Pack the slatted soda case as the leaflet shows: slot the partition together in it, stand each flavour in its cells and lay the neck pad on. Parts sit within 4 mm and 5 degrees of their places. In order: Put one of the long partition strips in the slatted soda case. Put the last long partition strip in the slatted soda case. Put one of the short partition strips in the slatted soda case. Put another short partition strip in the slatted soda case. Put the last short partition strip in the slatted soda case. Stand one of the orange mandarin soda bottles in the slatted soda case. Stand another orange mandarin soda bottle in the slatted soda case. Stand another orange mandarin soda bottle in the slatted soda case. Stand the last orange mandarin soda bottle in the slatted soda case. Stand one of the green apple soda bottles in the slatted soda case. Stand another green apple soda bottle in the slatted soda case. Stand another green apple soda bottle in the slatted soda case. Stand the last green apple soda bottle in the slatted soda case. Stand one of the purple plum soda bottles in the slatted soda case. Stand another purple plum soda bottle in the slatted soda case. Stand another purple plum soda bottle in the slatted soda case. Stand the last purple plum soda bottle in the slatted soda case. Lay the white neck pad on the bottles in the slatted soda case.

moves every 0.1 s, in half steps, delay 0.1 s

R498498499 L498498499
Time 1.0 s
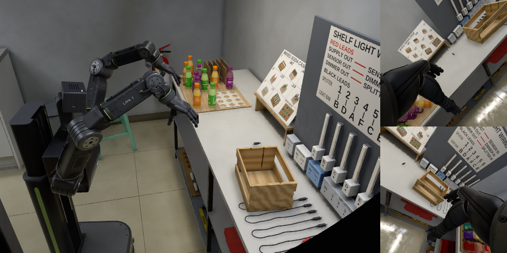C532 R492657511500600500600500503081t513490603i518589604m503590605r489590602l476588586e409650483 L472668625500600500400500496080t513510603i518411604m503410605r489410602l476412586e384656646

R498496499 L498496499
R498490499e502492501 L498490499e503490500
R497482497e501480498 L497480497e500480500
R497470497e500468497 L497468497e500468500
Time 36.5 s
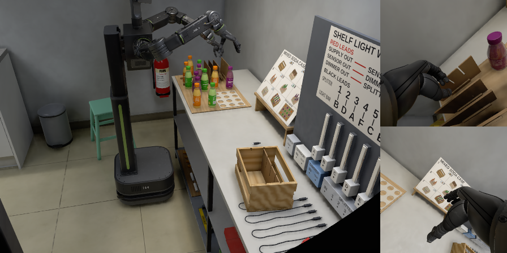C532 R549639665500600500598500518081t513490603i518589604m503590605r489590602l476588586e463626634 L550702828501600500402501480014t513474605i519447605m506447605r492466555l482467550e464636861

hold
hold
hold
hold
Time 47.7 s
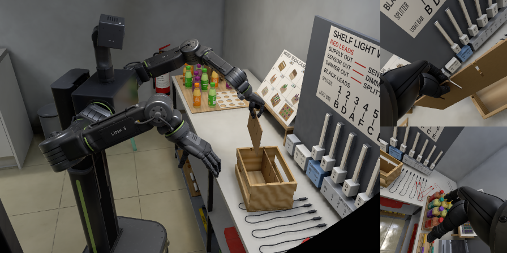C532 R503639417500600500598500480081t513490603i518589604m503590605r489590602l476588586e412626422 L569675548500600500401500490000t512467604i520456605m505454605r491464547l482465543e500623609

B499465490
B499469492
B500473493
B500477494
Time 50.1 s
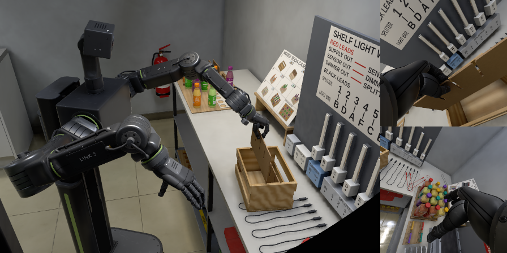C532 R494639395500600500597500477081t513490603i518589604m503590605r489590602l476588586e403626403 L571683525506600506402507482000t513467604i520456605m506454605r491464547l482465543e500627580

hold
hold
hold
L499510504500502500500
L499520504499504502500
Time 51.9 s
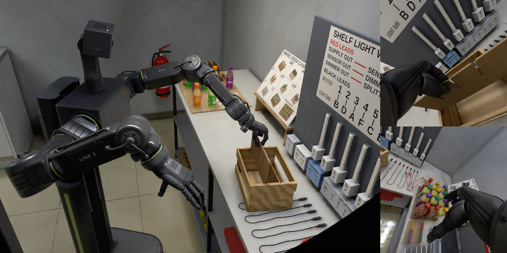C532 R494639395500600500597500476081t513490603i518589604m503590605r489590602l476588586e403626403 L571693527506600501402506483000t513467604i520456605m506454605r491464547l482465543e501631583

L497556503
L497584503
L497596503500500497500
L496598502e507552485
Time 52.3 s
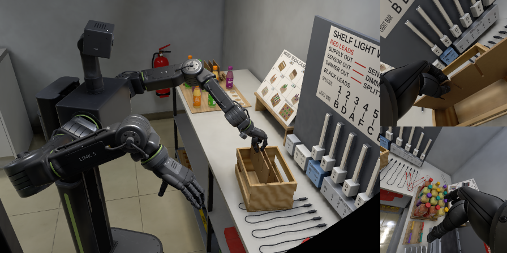C532 R494639395500600500597500477081t513490603i518589604m503590605r489590602l476588586e403626403 L571704527506600501402506483000t513467604i520456605m506454605r491464547l482465543e503638582

L496596505e507552482
L497580503e504544483
L497562503e503536484
L497536503
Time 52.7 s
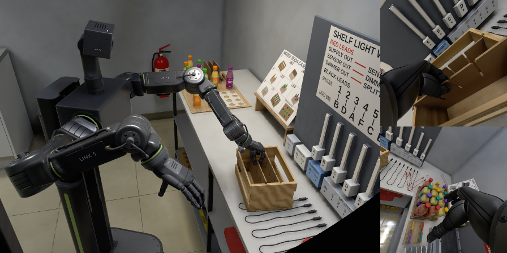C532 R494639395500600500597500477081t513490603i518589604m503590605r489590602l476588586e403626403 L571719527507600501402507483000t513467604i520456605m506454605r491464547l482465543e503645579

hold
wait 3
Lt501495499i499503499m500502500
L499498502t499500500i500500501m500501500
L499496502t500501500i500499500m500499500
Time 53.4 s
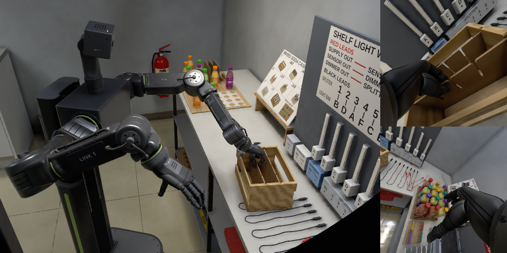C532 R494639395500600500597500477081t513490603i518589604m503590605r489590602l476588586e403626403 L571721527507600501402507483001t513468604i520455605m506454605r491464547l482465543e503646579

L497490503500502500500t500502500i500498500m500498500
L498466509t501502500i500498499m500497500
L497440520500504500500t501502500i500495500m500497500
L498420547499506502500t500504500i500494498m500496500r500500501l500500501
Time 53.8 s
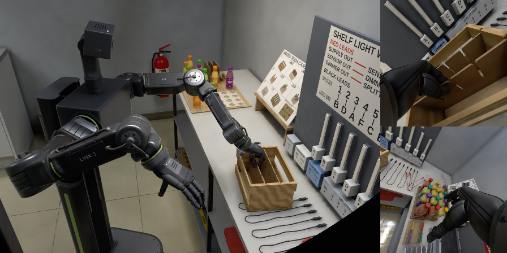C532 R494639395500600500597500477081t513490603i518589604m503590605r489590602l476588586e403626403 L571718527507600501402507484004t513471605i520456606m506452605r491464547l482465543e503643581

L497416574500512503500i500491499r500502505l501502503e485446580
L497428603500516503500m500497500l501502504e478450598
L497446618500518503500i500495500r500501503l500501502
L497466628499520504500r500500502l500500501e464492618
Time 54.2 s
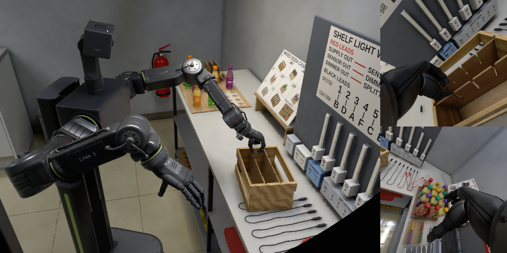C532 R494639395500600500597500477081t513490603i518589604m503590605r489590602l476588586e403626403 L570705540507600500401507491014t513474605i520448605m506448605r491466552l482467547e500635597

L496480633501520506500l500500501e460514617
L496490636501520506500r500500502l501501502e455516607
L496496636501520506500l501501502
L498498634500520503500r500500502l500500501
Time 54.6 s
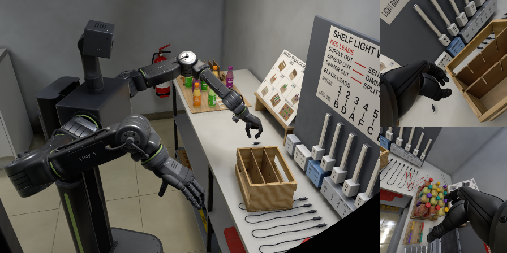C532 R494639395500600500597500477081t513490603i518589604m503590605r489590602l476588586e403626403 L570702562504600500400504503014t513474605i520447605m506447605r491466553l482468548e492637616

L496498633500520503500l500500501
L496500633500520503500r500500502
L496500630502520504500l500500501
L495500614502518504500e463512542
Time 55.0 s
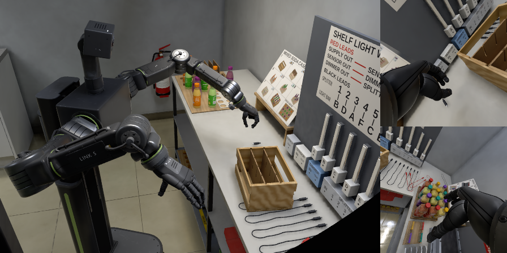C532 R494639395500600500597500477081t513490603i518589604m503590605r489590602l476588586e403626403 L570702585502600500401502515014t513474605i520447605m506447605r491466555l482468549e483640630

L497498593500516503500
L498498557
L497500529
hold
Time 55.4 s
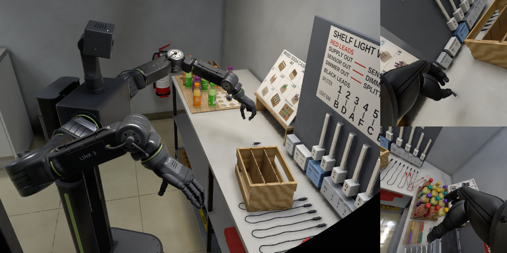C532 R494639395500600500597500477081t513490603i518589604m503590605r489590602l476588586e403626403 L569702599500600500403500523014t513474605i520447605m506447605r491466556l482468550e479641634

hold
hold
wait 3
L498498499
hold
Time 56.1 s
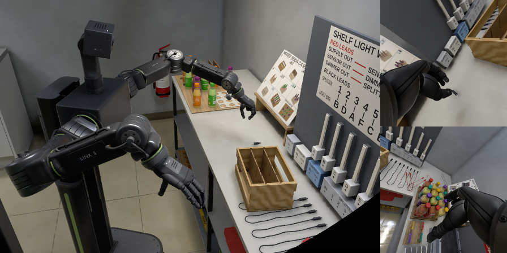C532 R494639395500600500597500477081t513490603i518589604m503590605r489590602l476588586e403626403 L569702600500600500403500523014t513474605i520447605m506447605r491466556l482468550e479641634

hold
L497498500
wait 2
B500501501
B500506502
B500513505
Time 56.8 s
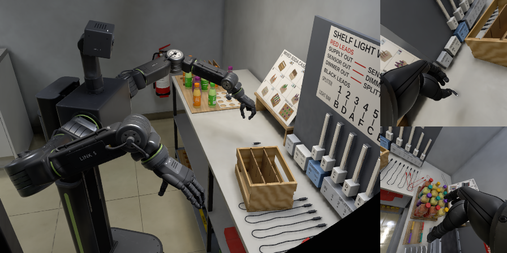C532 R494639395500600500597500477081t513490603i518589604m503590605r489590602l476588586e403626403 L569702600500600500403500523014t513474605i520447605m506447605r491466556l482468550e479641635

B501520508
B501526511
B501533513
B501539515
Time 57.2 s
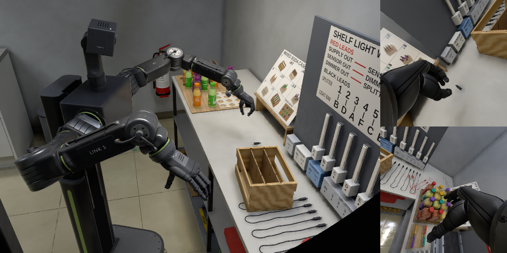C532 R500639406500600500598500479081t513490603i518589604m503590605r489590602l476588586e410626414 L570702613500600500402500521014t513474605i520447605m506447605r491466556l482468550e479642647

B501545518
B501550520
B501555522
B501559524
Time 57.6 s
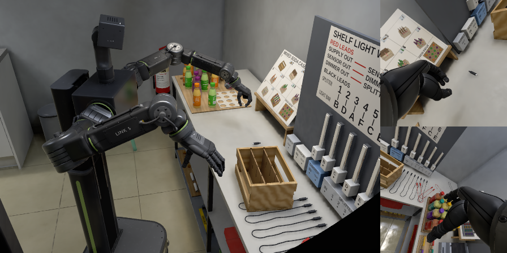C532 R511639431500600500599500484081t513490603i518589604m503590605r489590602l476588586e421626435 L570702641500600500401500516014t513474605i520447605m506447605r491466556l482468550e477641672

B501564526
B501567527
B501569528
B500571529
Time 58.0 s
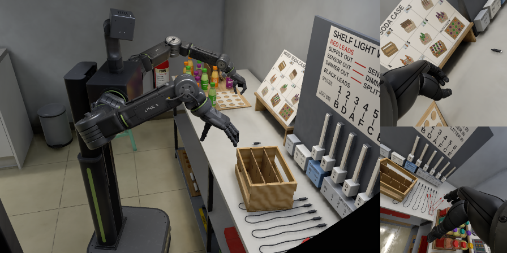C532 R525639466500600500600500492081t513490603i518589604m503590605r489590602l476588586e435626464 L567702680500600500400500508014t513474605i520447605m506447605r491466556l482468550e472641704

B500573529
B501574529
B501574529
B501573529
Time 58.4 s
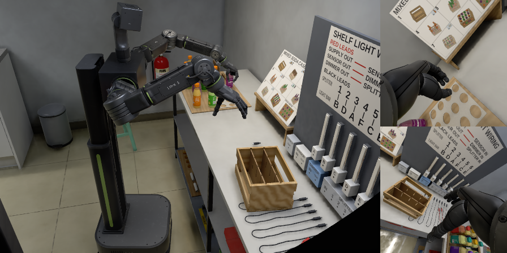C532 R536639507500600500600500500081t513490603i518589604m503590605r489590602l476588586e447626497 L560702724500600500400500500014t513474605i520447605m506447605r491466556l482468550e463641740

B501571529
B501569529
B500567527
B500564526
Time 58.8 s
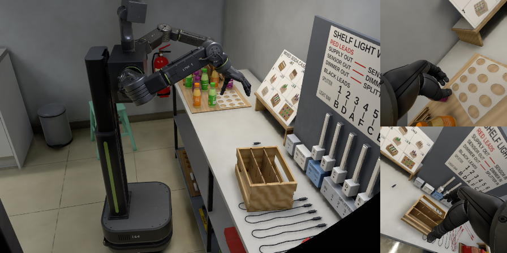C532 R545639548500600500600500509081t513490603i518589604m503590605r489590602l476588586e457626530 L551702766500600500400500491014t513474605i520447605m506447605r491466556l482468550e452641773

B501561524
B501556523
B501551520
B501546518
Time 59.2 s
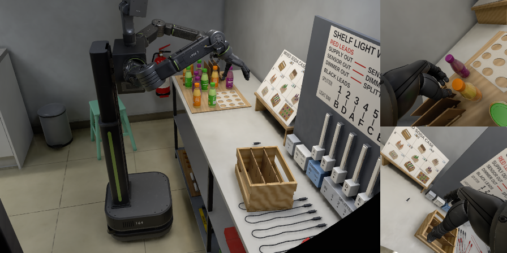C532 R548638583500600500599500516081t513490603i518589604m503590605r489590602l476588586e462626557 L539702801500600500401500484014t513474605i520447605m506447605r491466556l482468550e442641800

B501540516
B501534514
B501528511
B501521508
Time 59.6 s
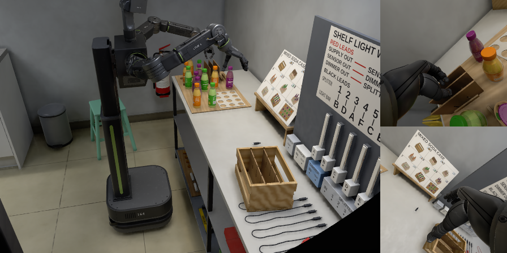C532 R550638605500600500598500520081t513490603i518589604m503590605r489590602l476588586e464626574 L531702822500600500402500480014t513474605i520447605m506447605r491466556l482468550e434641816

B500514506
B500507503
hold
hold
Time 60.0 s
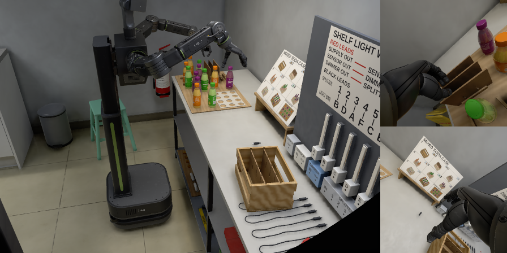C532 R550638612500600500598500522081t513490603i518589604m503590605r489590602l476588586e465626579 L528702829500600500402500478014t513474605i520447605m506447605r491466556l482468550e432641820

hold
hold
hold
L501526498
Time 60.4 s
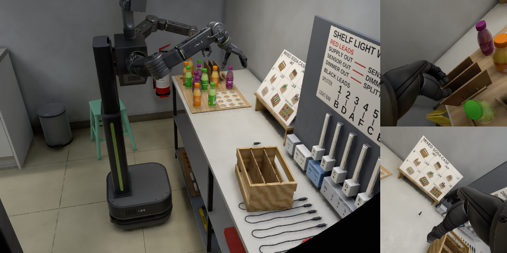C532 R550639611500600500598500521081t513490603i518589604m503590605r489590602l476588586e465626578 L528702828500600500402500478014t513474605i520447605m506447605r491466556l482468550e432641820

L507554495
L509576492
L509582492
L504574495
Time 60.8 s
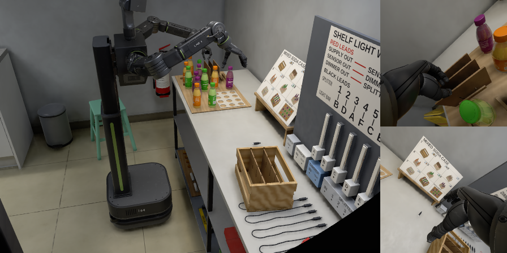C532 R550639611500600500598500521081t513490603i518589604m503590605r489590602l476588586e465626578 L530711828500600500402500479014t513474605i520447605m506447605r491466556l482468550e436645819

L500562497
L498538499
hold
hold
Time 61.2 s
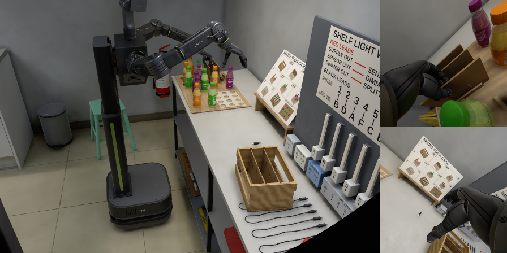C532 R550639611500600500598500522081t513490603i518589604m503590605r489590602l476588586e465626578 L530721827500600500402500478014t513474605i520447605m506447605r491466556l482468550e438648818

hold
Lt500496500i500503500m500503500
Lt500494500i500505500m500505500
Lm500505500
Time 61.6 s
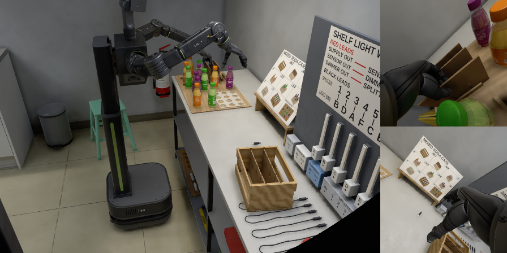C532 R550639611500600500598500521081t513490603i518589604m503590605r489590602l476588586e465626578 L530721827500600500402500478010t513472605i520449605m506449605r491466556l482468550e438648818

Lt500494500i500505500m500505500
Lt500495500i500505500m500505500
Lt500495500i500505500m500505500
Lt500497499i500503500m499501499
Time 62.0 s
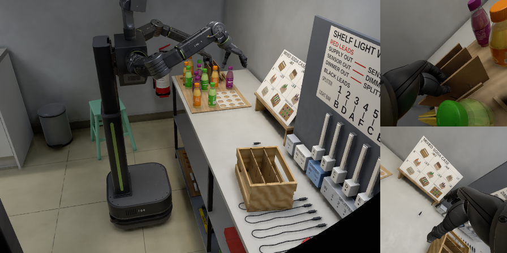C532 R550639611500600500598500521081t513490603i518589604m503590605r489590602l476588586e465626578 L530721827500600500402500478001t513468606i520454606m506454606r491466556l482468550e438648818

Lt501492497i499502499m499503498r500500499l501499499
Lt501487495i499504498m499504497r500500497l501500498
hold
Li499506497m500506497l501500498
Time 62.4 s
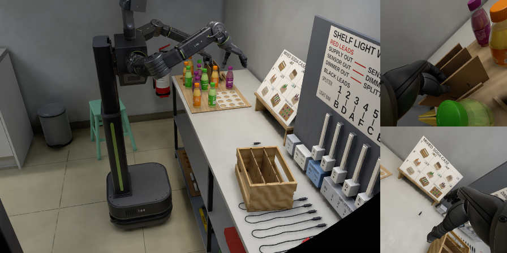C532 R550639611500600500598500521081t513490603i518589604m503590605r489590602l476588586e465626578 L530721827500600500402500478000t513466605i520454606m505454605r491466554l482467548e438648818

Lr500500498l501500498
Li499506498r500500498
hold
Lr500500498l500500498
hold
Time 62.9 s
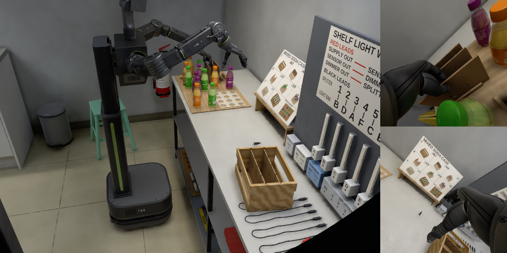C532 R550639611500600500598500521081t513490603i518589604m503590605r489590602l476588586e465626578 L530721827500600500402500478000t513466605i520454606m506454605r492466551l482467545e438648818

L497496500
L497484500m499506498r500499498l500499499
L497464500e494482501
L498434499e490472502
L498406499e482464503
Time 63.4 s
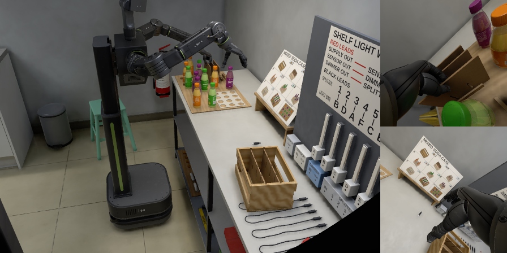C532 R550639611500600500598500521081t513490603i518589604m503590605r489590602l476588586e465626578 L530716827500600500402500478000t513466605i520454606m505454606r492466549l482466544e437646818

L497382497r500499498l500499499e482458503
L497370495500504500500
L498366486500508500500
L501370473499516502500
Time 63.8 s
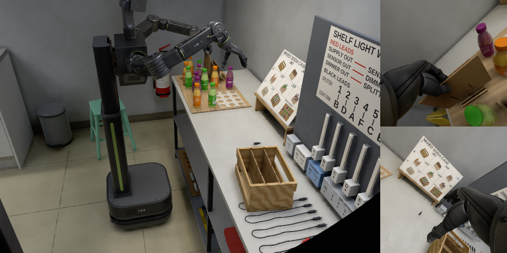C532 R550639611500600500598500521081t513490603i518589604m503590605r489590602l476588586e465626578 L530695827501600500402501480000t512466605i520454606m505454606r492465547l482465543e433639819

L506386454499524502500
L509406438500534500500
L510434423500540500500
L510456418500546500500e522484489
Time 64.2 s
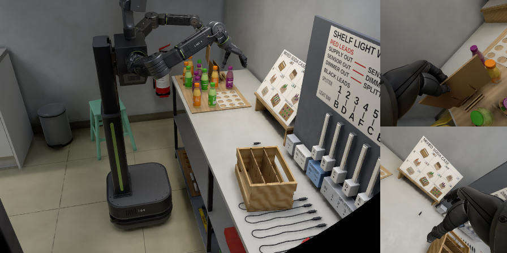C532 R550639611500600500598500521081t513490603i518589604m503590605r489590602l476588586e465626578 L532678817500600500400500497000t512466605i520454606m505454606r492465547l482465543e433635818

L509476415500548500500e527488489
L509488415500548500500
L510496418500546500500
L510498421499542502500
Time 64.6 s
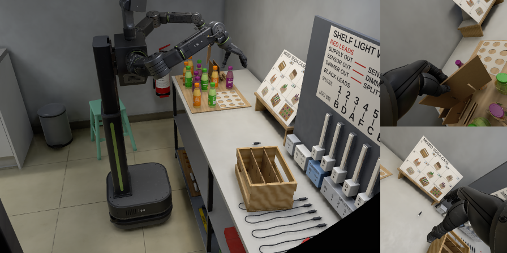C532 R550639611500600500598500521081t513490603i518589604m503590605r489590602l476588586e465626578 L534675803500600501403500525000t512466605i520454606m505454606r492465547l482465543e437633816

L507498434497534500500
L504498450498526499500
L501500473498516499500
hold
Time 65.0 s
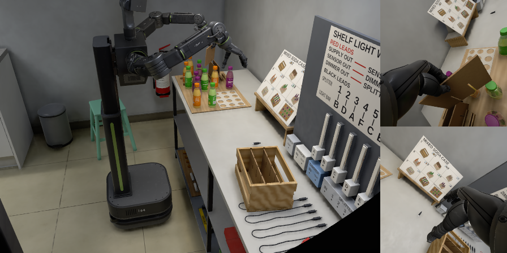C532 R550639611500600500598500521081t513490603i518589604m503590605r489590602l476588586e465626578 L535675793500600500409500542000t512466605i520454606m505454606r492465547l482465543e441634815

hold
hold
hold
L497498500
B501497497
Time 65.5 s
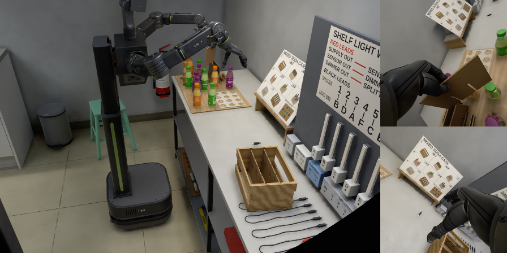C532 R550639611500600500598500521081t513490603i518589604m503590605r489590602l476588586e465626578 L535675793500600500410500543000t512466605i520454606m505454606r492465547l482465543e441634815

B502489487
B503478472
B505466457
B506455445
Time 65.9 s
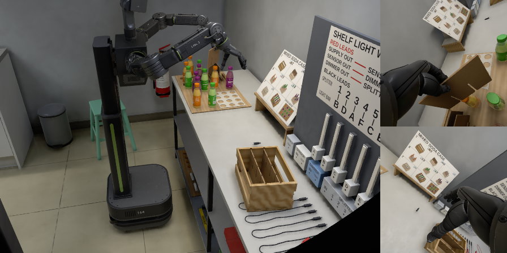C532 R547638595500600499599500514081t513490603i518589604m503590605r489590602l476588586e460626566 L545676777500600499413501549000t512466605i520454606m505454606r492465547l482465543e453634804

B507447435
B507441428
Lt502489496i498507497r500499500 B508438425
B507438425
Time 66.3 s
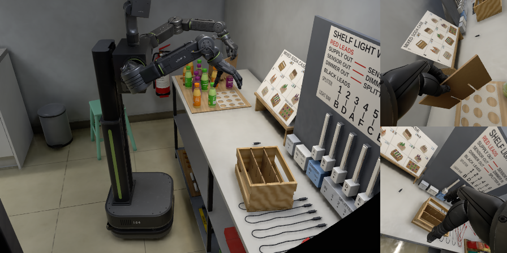C532 R532639543500600500600500494081t513490603i518589604m503590605r489590602l476588586e441626535 L567675722500600500424500566000t513466605i520455606m505454606r492465547l482465543e482634769

B507441427
B506446433
B506454442
B505463454
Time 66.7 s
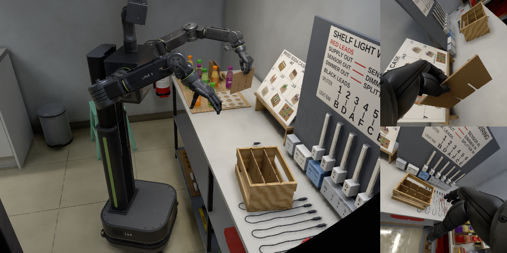C532 R507639498500600501597500475081t513490603i518589604m503590605r489590602l476588586e416626509 L576675667500600500439500579000t513467605i520455605m505454606r492464547l482465543e503634731

B504474468
B502486483
B503494491
B508492486
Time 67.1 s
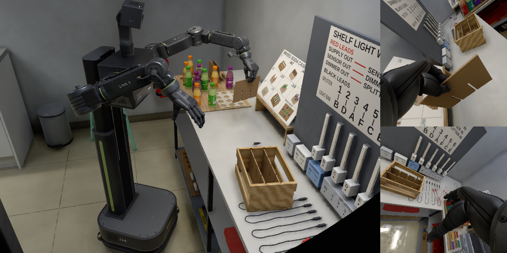C532 R497639486500600500595500469081t513490603i518589604m503590605r489590602l476588586e407626501 L577675650500600500444500583000t513467605i520455605m505455606r492464547l482465543e508634717

B515483472
B522473456
B528464444
B533458435
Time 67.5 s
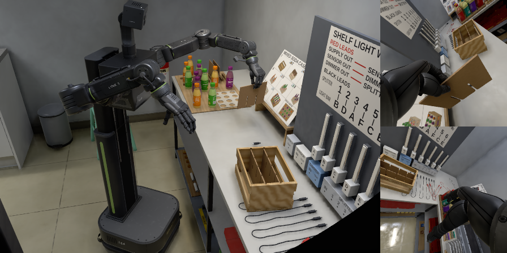C532 R485639466500600500591500458081t513490603i518589604m503590605r489590602l476588586e398626491 L584675619500600499454501589000t513467605i520455605m505455606r492464547l482465543e522634692

B536454428
B537452424
B536451424
B535454428
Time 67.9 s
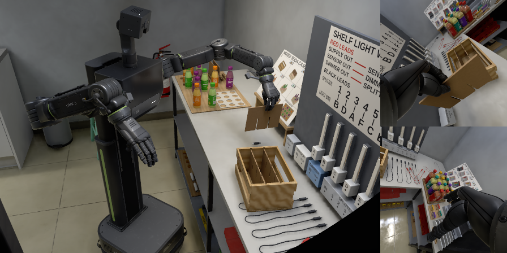C532 R456639430500600500580500439081t513490603i518589604m503590605r489590602l476588586e375626473 L585675558500600500474500597000t513467605i520455605m505455606r492464547l482465543e540634644

B533458434
B529464443
B523471454
B516480468
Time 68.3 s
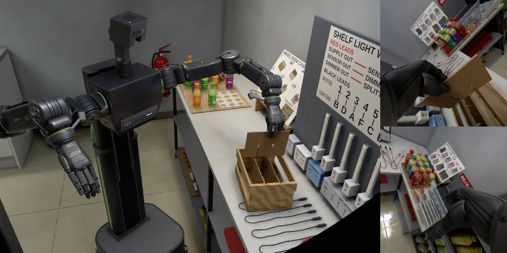C532 R427639405500600501568500427081t513490603i518589604m503590605r489590602l476588586e355626463 L576675510500600500491500600000t513467605i520455605m505455606r492464547l482465543e547634604

B508489483
hold
hold
Li499505498m500506496
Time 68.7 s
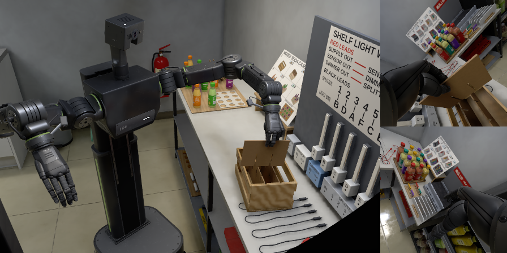C532 R421638404500600500566500425081t513490603i518589604m503590605r489590602l476588586e351626462 L573675504500600500494500600000t513467605i520455605m505455606r492464547l482465543e547634597

hold
hold
hold
hold
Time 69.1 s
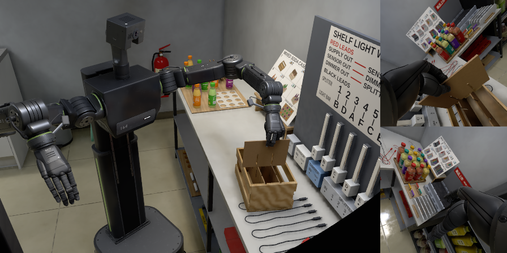C532 R422639403500600500566500425081t513490603i518589604m503590605r489590602l476588586e352626462 L573675503500600500494500600000t513467605i520455605m506455605r492464547l482465543e547634597

hold
hold
hold
hold
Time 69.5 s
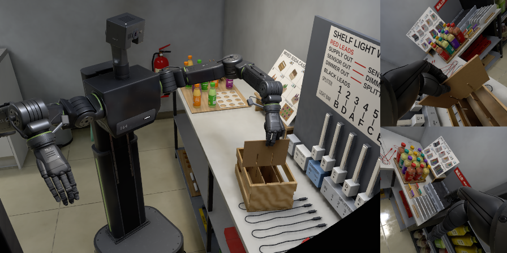C532 R422639403500600500566500425081t513490603i518589604m503590605r489590602l476588586e352626462 L574675504500600500494500600000t513467605i520455605m506455605r492464547l482465543e547634597

hold
Li498506498m499505498
hold
hold
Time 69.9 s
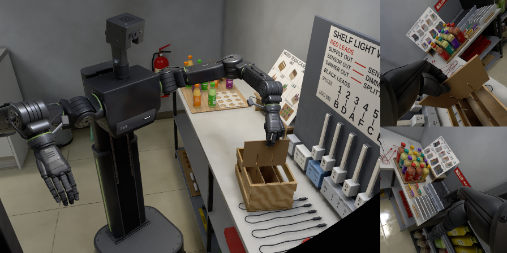C532 R422639403500600500566500425081t513490603i518589604m503590605r489590602l476588586e352626462 L573675504500600500494500600000t513467605i520454606m506454605r492464547l482465543e547634597

L516516515498498493500
L533534526496498489500
L534550528496498489500
L524554522496498492500
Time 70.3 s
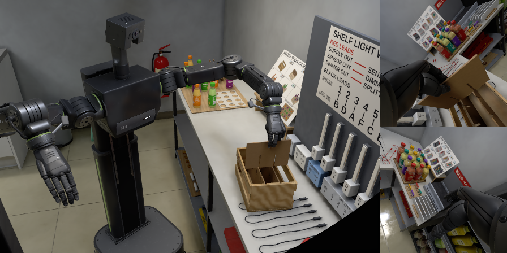C532 R422639403500600500566500425081t513490603i518589604m503590605r489590602l476588586e352626462 L578680506504600498493502600000t513467605i519454606m506454605r492464547l482465543e548637600

L511546512
L503536505
L499524502
L496518502499500502500
